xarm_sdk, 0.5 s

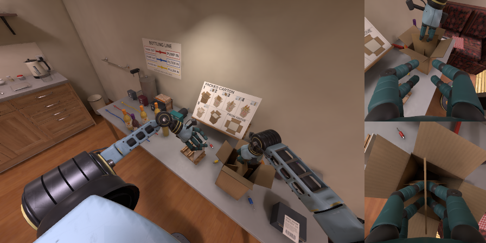R 570 8 294, 24 9 -97, 42 -91 2, 0, tips 19 -6 130, 19 6 130, -19 6 130, -19 -6 130. L 465 199 379, 39 -72 -57, -88 -47 1, 24, tips 19 20 131, 19 -20 131, -19 -20 131, -19 20 131. Base. Head 38 42. Camera 120 53 846, 58 46 -67, 61 -79 0
right.set_servo_cartesian([570.0, 8.4, 294.0, 178.7, -14.5, 25.1])
right.set_gripper_position(0)
right.move_thumb(18.6, -6.0, 130.4)
right.move_index(18.6, 6.3, 130.2)
right.move_middle(-18.6, 6.4, 130.2)
right.move_ring(-18.6, -5.8, 130.1)
left.set_servo_cartesian([464.6, 199.5, 379.2, 179.5, -55.1, -61.3])
left.set_gripper_position(181)
left.move_thumb(18.7, 20.4, 131.1)
left.move_index(18.6, -19.6, 130.7)
left.move_middle(-18.6, -20.1, 131.0)
left.move_ring(-18.6, 19.7, 131.0)
base.move(0.0, 0.0, 0.0)
head.move(37.9, 42.0)

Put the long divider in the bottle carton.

right.set_servo_cartesian([569.6, 8.6, 280.2, 178.7, -14.7, 25.2])
right.move_thumb(18.6, 15.2, 118.2)
right.move_index(18.6, -30.5, 99.3)
right.move_middle(-18.6, -29.4, 100.4)
right.move_ring(-18.6, 28.3, 103.1)
left.set_servo_cartesian([464.4, 199.5, 379.1, 179.4, -55.1, -61.3])
left.set_gripper_position(180)
left.move_index(18.6, -19.7, 130.6)
left.move_middle(-18.6, -20.5, 130.9)
left.move_ring(-18.6, 19.8, 131.0)
base.move(0.2, 0.2, 0.0)
